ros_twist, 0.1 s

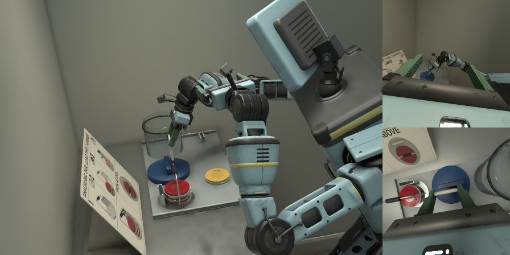R 593 -352 157, 45 4 -89, 10 -100 0, 52. L 427 18 512, 26 -96 -7, -96 -27 7, 110. Base. Camera 526 1376 1098, -1 -89 -46, -99 6 -10

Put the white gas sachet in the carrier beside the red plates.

right_twist: {linear: {x: 0.123, y: 0.206, z: -0.004}, angular: {x: 0.00, y: 0.00, z: 0.00}}
right_gripper: {position: 0.049}
left_twist: {linear: {x: 0.000, y: 0.000, z: 0.000}, angular: {x: 0.00, y: 0.00, z: 0.00}}
left_gripper: {position: 0.110}
cmd_vel: {linear: {x: 0.000, y: 0.000}, angular: {z: 0.00}}
